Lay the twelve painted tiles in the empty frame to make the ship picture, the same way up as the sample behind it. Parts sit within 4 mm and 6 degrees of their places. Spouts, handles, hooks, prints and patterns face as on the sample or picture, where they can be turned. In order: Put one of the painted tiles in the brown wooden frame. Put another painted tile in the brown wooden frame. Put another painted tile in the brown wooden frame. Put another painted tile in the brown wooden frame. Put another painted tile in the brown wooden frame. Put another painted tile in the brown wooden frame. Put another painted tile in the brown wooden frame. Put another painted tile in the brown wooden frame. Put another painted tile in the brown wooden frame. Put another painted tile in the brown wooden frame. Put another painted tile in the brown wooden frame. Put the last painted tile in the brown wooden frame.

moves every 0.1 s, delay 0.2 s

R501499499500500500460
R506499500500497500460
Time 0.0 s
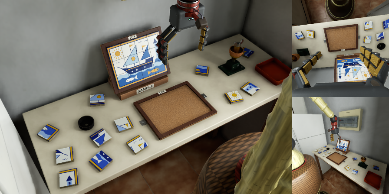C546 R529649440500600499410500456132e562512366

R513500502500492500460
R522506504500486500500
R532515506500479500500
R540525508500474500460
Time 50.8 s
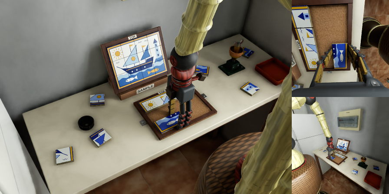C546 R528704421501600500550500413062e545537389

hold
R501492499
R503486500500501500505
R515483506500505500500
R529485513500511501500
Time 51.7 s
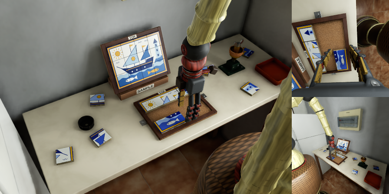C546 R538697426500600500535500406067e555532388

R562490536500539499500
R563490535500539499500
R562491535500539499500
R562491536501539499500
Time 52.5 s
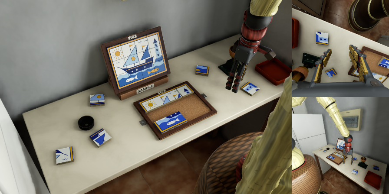C546 R589690456499600499434498425067e584534398

R549497550501540499500
R543499554500540499500
R532502561500540499500
R521505566501540498500
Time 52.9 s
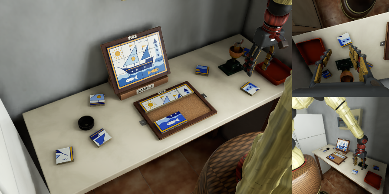C546 R612689475498600499403498474067e596542407

R508510568501539498500
R498514566501536499500
R490518559501530500500
R486519549502524499500
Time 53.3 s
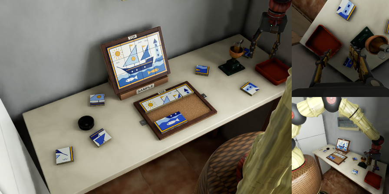C546 R623692503499600498405500532067e601559422

R486517534502516499500
R489512521502510500500
R494505509
hold
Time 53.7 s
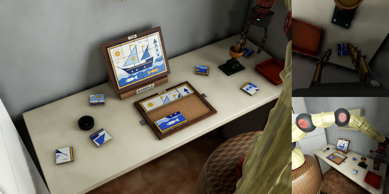C546 R619700524500600498423501563067e599579434

R498498499
hold
hold
hold
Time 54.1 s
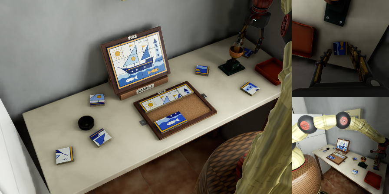C546 R618702526499600499425500566067e599582436

R499498498
R498498497
hold
hold
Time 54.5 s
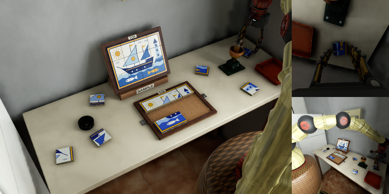C546 R618702527499600500425500566067e598582436

R499498499
hold
R499500499
R500505498500501500500
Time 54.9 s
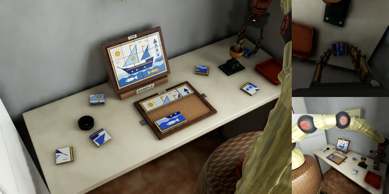C546 R617702526499600500425500566067e598582436

R500508498
R500507498
R500503498500500499485
hold
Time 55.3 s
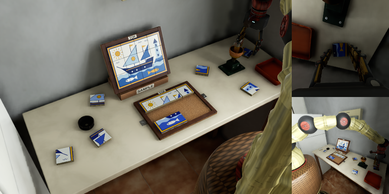C546 R617705526499600499426500567067e598583436

R499498498
hold
hold
hold
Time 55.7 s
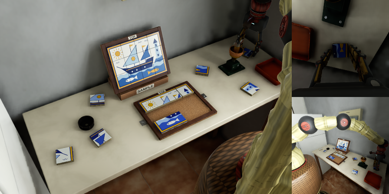C546 R617706526500600499426501567064e598584436

R499492499500500500493
R500484496500499500500
R505475484501493500504
R509470468501485501500
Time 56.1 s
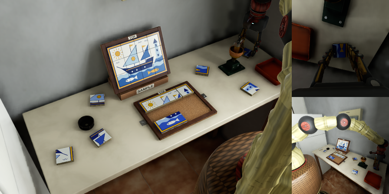C546 R617706526500600499426501567056e598584436

R509468451500475501500
R506471439499467500500
R500478432499460499500
R493485431499456499500
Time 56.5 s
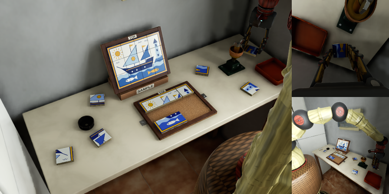C546 R620695515499600501413499550056e600567428

R483491433498455500500
R473495436498455500500
R461498442499456500500
R453501446499456500500
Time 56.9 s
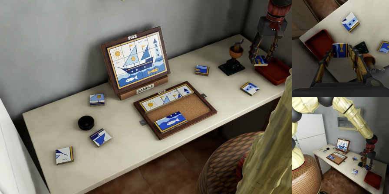C546 R617689486500600501400500491056e597546412

R447503451499456500500
R444505455499457500500
R442505458499457500500
R440506461499457501500
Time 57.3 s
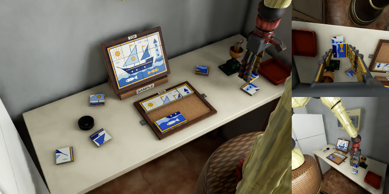C546 R599689464500600500426500432056e588536401

R439507462500458501500
R439508463500458501500
R439508463500459501500
R440508464499462501500
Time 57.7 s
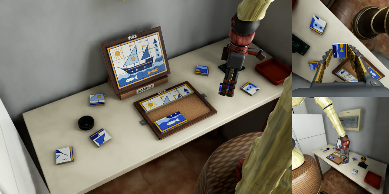C546 R574693447501600500480500402056e575533394

R446507469499468501500
R455507476499475501500
R469507484500483501500
R481506491500490501500
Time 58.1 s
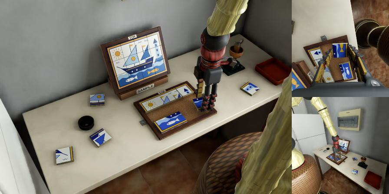C546 R549696433501600500534500406056e561532390

R492503496
hold
R501498500500500501500
hold
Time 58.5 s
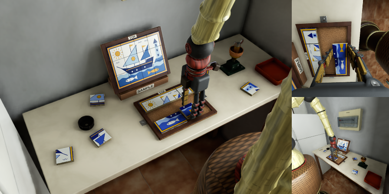C546 R540699428501600500550500413056e555534389

hold
hold
hold
R501498500
R502498500
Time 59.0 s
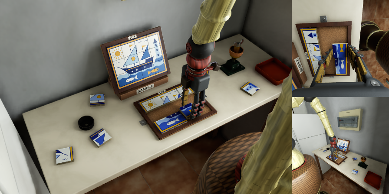C546 R540699428500600500550500413056e555534389

R502499500
hold
hold
hold
R501505500
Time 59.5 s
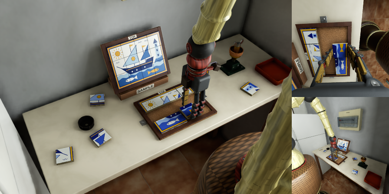C546 R540700429500600500550500413056e555534389

R501511500
R500511498
R500504496500500500510
R500499496500500500505
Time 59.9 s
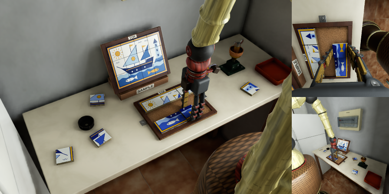C546 R540703429500600500550500413056e554536391

hold
hold
hold
hold
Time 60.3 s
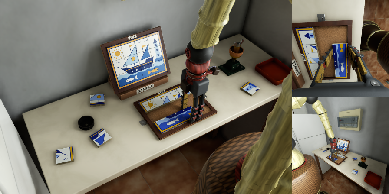C546 R540704428500600500550500413058e554537392

R501499500
hold
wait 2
R501491500
R501485501500500500507
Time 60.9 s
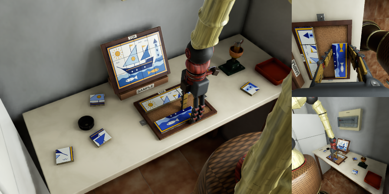C546 R540704428500600500550500413061e554537392

R504483509500503500500
R508486518500507500500
R513489534500511500500
R517493546500515500500
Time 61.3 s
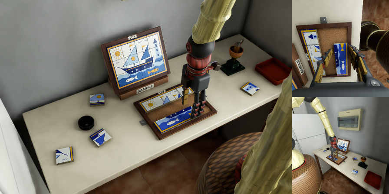C546 R541699430500600500547500412061e555534390

R520496555500518500500
R522497561500520500500
R523499563500521500500
R522501563501521500500
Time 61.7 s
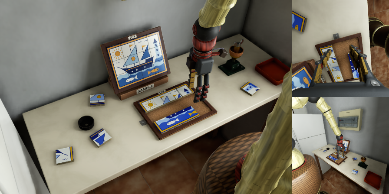C546 R548697451500600499526499403068e560536397

R521503561501521499500
R519505558501519499500
R516506549501516499500
R512507539501513500500
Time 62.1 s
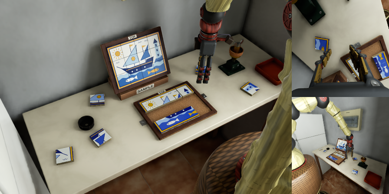C546 R557698477500600498495498400068e565545410

R507506526502509500500
R502504515502505499500
R500501506
R499499501501500500500
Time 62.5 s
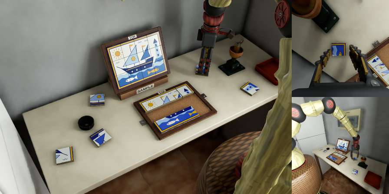C546 R562702493500600498478498402068e569555420

hold
hold
hold
hold
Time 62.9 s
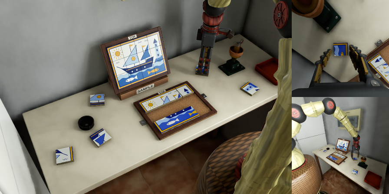C546 R562702494500600499478499403068e569556421

R499498498
R498498497
hold
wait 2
R500504499
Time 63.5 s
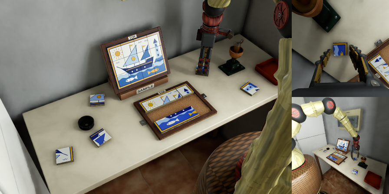C546 R561702494500600500478500403068e568556421

R500509499
R500509498
R500504499500500500484
hold
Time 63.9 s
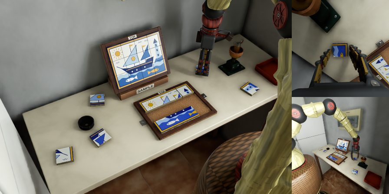C546 R561705493500600499478499403068e568558422

R499499499
R499499499
hold
hold
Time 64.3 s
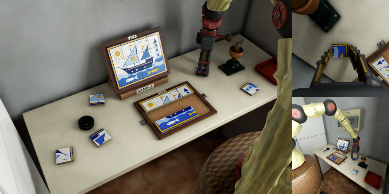C546 R561706494500600499478499403058e568559422

R500492499500500500493
R500485497
R500481489501497500504
R500483476500493500500
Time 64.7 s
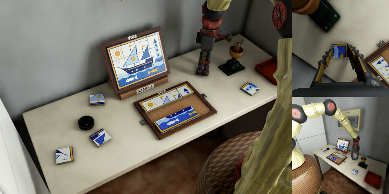C546 R561705494500600499478499403056e568559422

R498485464500489500500
R495488456500485500500
R492490448500482500500
R490492444499480499500
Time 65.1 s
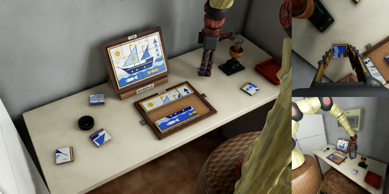C546 R561699483500600500490500401056e568550416

R490494443499479499500
R490497443499479500500
R490499445498479500500
R491500449498481500500
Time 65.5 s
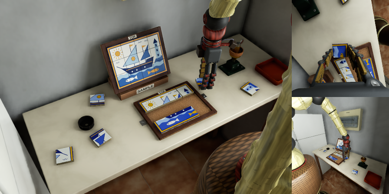C546 R557696460501600500519500402056e566540403

R492502458499484501500
R494503467499487501500
R496504478499492500500
R498505487500495500500
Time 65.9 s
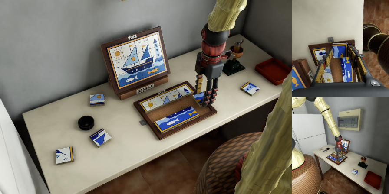C546 R553697440500600500544500410056e563535394

hold
R500499498
hold
hold
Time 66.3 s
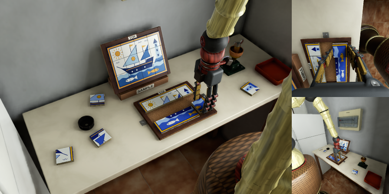C546 R552699435500600499550499413056e562535393

Re498499512
Re498499512
hold
hold
R501501499
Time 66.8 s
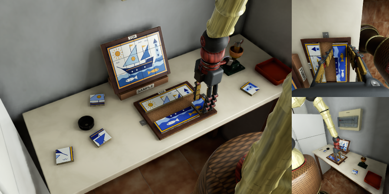C546 R552699435500600499550499413056e562534394

R501504500
R501507500
R501509500
R501507498
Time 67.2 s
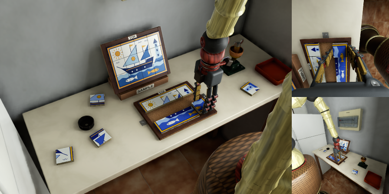C546 R552700435500600499550499413056e562535395

R502503497
hold
hold
hold
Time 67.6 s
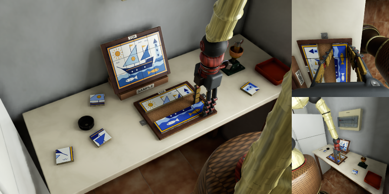C546 R552704435500600499550499413056e561537397

hold
R500499498500500500510
R500499498500500500505
hold
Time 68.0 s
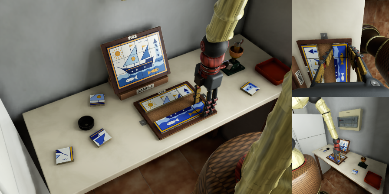C546 R552704435500600499550499413056e561537397

R501499499
hold
hold
hold
hold
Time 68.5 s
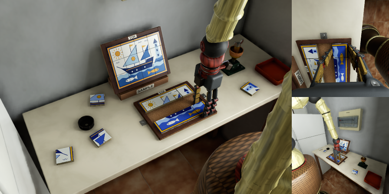C546 R552704435500600499550499413061e561537397

hold
hold
R501499500
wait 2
R501498499
hold
R501497499
R501492499
